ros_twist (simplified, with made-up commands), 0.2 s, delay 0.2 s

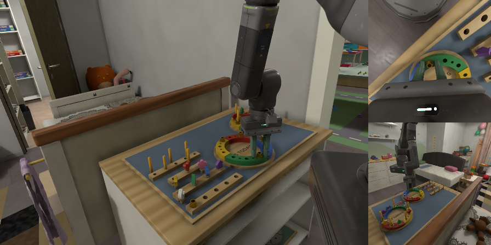R 380 225 53, 0 0 -100, -37 93 0, 26. Base. Camera -276 232 439, 87 32 -39, 31 -95 -9

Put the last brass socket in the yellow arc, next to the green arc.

twist: {linear: {x: -0.022, y: 0.012, z: 0.074}, angular: {x: 0.00, y: 0.00, z: 0.00}}
gripper: {position: 0.026}
cmd_vel: {linear: {x: 0.000, y: 0.000}, angular: {z: 0.00}}
